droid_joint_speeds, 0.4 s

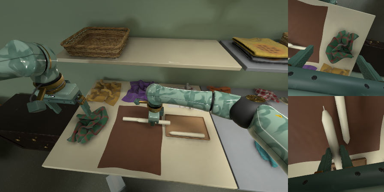R joints 77 10 -95 80 102 -94 10, 461 -7 877, -1 1 -100, 100 1 -1, 22. L joints 106 71 -97 129 130 -110 93, 361 297 1065, 1 0 -100, 1 100 0, 110. Torso joints 368. Base. Head 6 46. Camera 136 8 1406, 69 7 -72, 10 -100 0

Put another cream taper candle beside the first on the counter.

[-0.02, -0.36, 0.00, -0.36, 0.03, -0.03, 0.02, 0.84, 0.00, 0.00, 0.00, 0.00, 0.00, 0.00, 0.00, 0.00, 0.000, 0.000, 0.000, 0.000, 0.00, 0.00]
